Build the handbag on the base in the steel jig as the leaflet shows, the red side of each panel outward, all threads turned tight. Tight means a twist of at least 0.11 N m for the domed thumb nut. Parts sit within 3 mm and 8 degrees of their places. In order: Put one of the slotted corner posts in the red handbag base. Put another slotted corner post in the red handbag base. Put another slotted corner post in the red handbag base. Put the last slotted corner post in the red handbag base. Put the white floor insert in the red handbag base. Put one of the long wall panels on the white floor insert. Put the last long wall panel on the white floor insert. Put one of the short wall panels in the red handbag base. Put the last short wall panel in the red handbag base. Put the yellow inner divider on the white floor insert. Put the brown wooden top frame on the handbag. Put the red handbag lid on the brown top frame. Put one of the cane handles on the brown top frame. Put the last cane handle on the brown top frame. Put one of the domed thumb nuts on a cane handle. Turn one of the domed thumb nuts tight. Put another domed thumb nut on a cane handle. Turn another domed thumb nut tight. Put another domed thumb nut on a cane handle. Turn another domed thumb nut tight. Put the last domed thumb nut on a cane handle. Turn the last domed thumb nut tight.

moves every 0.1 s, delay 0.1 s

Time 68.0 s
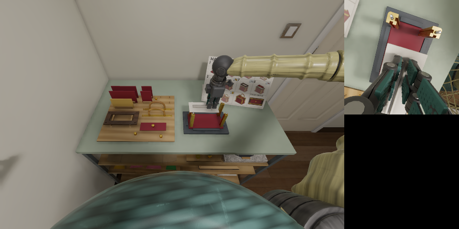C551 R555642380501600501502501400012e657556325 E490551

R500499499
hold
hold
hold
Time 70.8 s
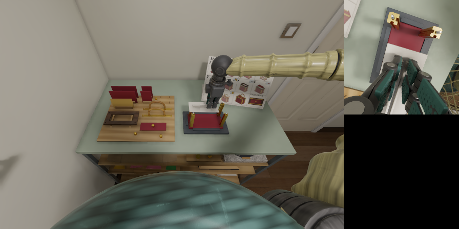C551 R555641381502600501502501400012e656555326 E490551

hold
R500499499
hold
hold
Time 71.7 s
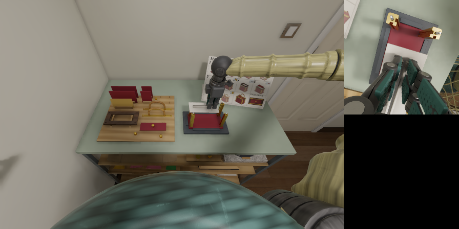C551 R555642380503600501502501400012e656555326 E490551

hold
R500501500500500498500
R500501499
R499502499501500498500
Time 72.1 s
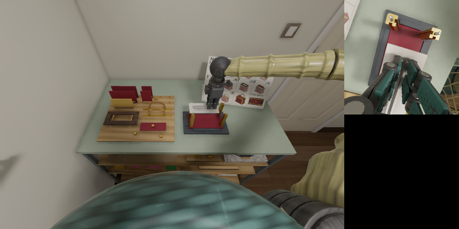C551 R555643380506600501502501400012e655555327 E490551

R499503499
R499503500
R499503500
R498502499
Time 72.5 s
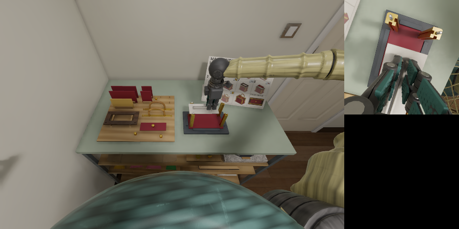C551 R555644380507600502502501400012e654555328 E490551

R498502499500500500500
R499504500500500502500
R500505499
R500499500
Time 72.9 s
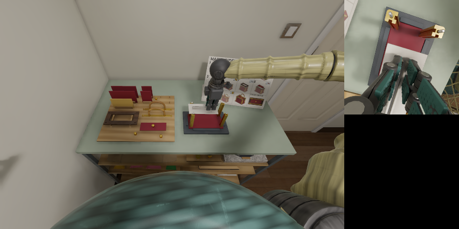C551 R555645380503600502501501400013e655555327 E490551

R499498500
hold
hold
hold
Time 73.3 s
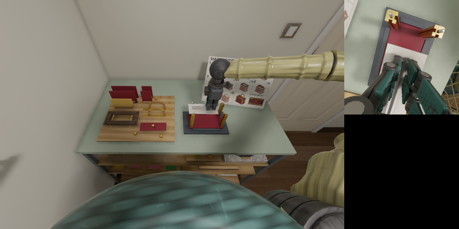C551 R554645380504600501502501400012e655555327 E490551

hold
R499493500
R499487500
R500491500
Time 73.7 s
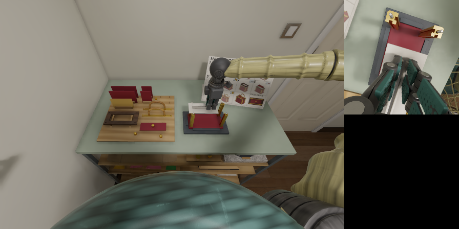C551 R554643380504600502502502400012e655555327 E490551

R501498500
R501501500
hold
hold
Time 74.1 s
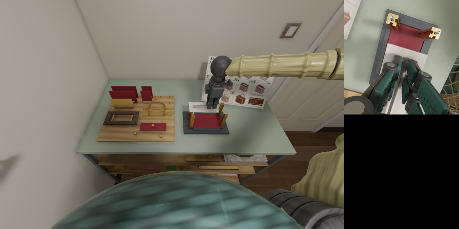C551 R555642380504600501501501400012e655554326 E490551

hold
R499500500
R499501500500500499500
R499502500500500498500
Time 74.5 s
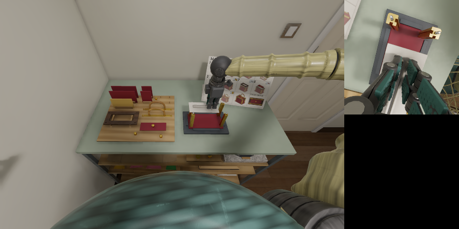C551 R555642380505600502502501400012e655554326 E490551

R499501500500500498500
R499501500500500498500
R499502500
R499504500
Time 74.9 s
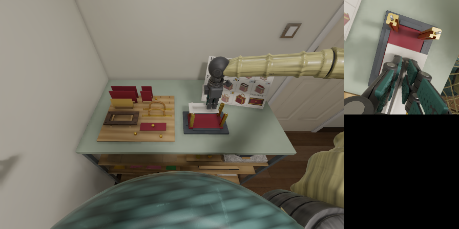C551 R555643380508600501502501400012e654554328 E490551

R500504499
R499503499
R498501499
R498502500
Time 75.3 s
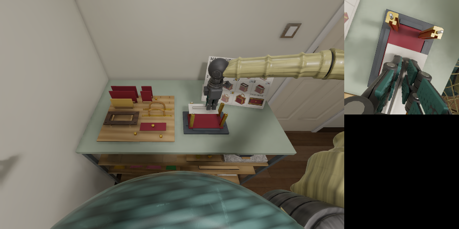C551 R554644380507600501502501400012e654554328 E490551

R499504500500500501500
R500499500500500500500
R500498499500500500500
hold
